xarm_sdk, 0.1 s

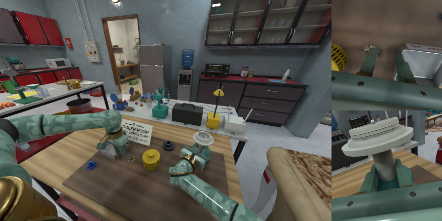R 624 135 95, 99 -10 -6, -10 -99 0, 33. L 370 468 68, 1 0 -100, -9 100 0, 38. Base. Head 35 28. Camera 171 52 528, 73 50 -47, 57 -82 0
right.set_servo_cartesian([623.9, 135.3, 94.8, -177.7, -86.8, -8.3])
right.set_gripper_position(256)
left.set_servo_cartesian([369.7, 468.4, 67.6, -179.8, 0.8, -174.6])
left.set_gripper_position(293)
base.move(0.0, 0.0, 0.0)
head.move(34.5, 28.0)

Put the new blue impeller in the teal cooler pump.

right.set_servo_cartesian([624.0, 135.1, 90.7, -178.8, -86.3, -7.4])
right.set_gripper_position(179)
left.set_servo_cartesian([335.5, 504.9, 68.5, -179.7, 0.5, -174.7])
base.move(0.1, -0.1, 0.0)
head.move(34.4, 28.1)
